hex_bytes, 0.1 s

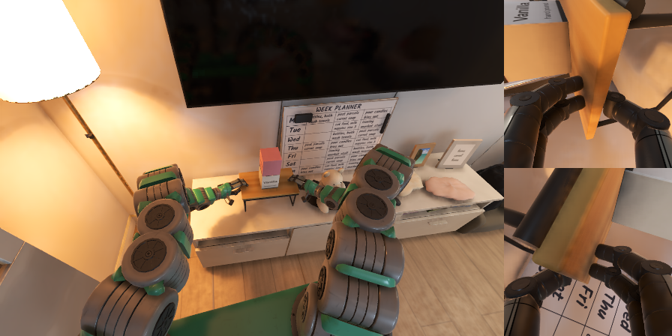R 210 884 714, -70 29 66, -41 -91 -4, 9, tips 0 -15 145, 12 14 145, -12 7 146. L -41 884 681, 80 28 53, -29 95 -5, 7, tips 0 14 145, 12 -12 146, -12 -9 146. Camera 1050, 0 74 67, 100 0 0

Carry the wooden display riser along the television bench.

7EF797800800800800FFF80080080080080080080080080080D847840800800800FFF800800800800800800800800800
